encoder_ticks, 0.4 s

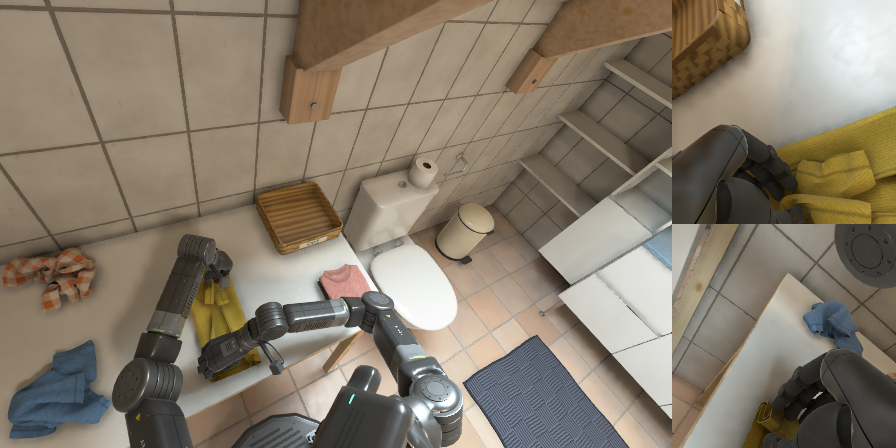R joints 59 20 -72 108 67 -57 -11, 358 104 29, 0 17 -99, 3 99 17, 19, tips 15 30 124, 21 64 125, 4 64 125, -12 64 122, -28 66 110. L joints 72 6 -53 55 56 -83 -37, 611 43 41, 1 34 -94, -31 90 32, 13, tips 15 -33 125, 21 -61 126, 4 -61 125, -13 -62 122, -28 -64 109. Torso joints 249. Base. Camera 108 147 994, 45 -46 -76, -48 -85 23
2714,2279,1230,3276,2810,1400,1922,19,15,30,124,21,64,125,4,64,125,-12,64,122,-28,66,110,2863,2115,1450,2671,2686,1101,1624,13,15,-33,125,21,-61,126,4,-61,125,-13,-62,122,-28,-64,109,249,0,0,2048

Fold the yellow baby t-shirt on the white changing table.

2780,2219,1195,3242,2800,1279,1988,26,15,26,124,21,67,125,4,67,125,-12,68,122,-28,69,110,2858,2126,1469,2682,2705,1104,1619,22,15,-27,124,21,-66,125,4,-67,125,-13,-67,122,-28,-69,109,249,0,0,2048
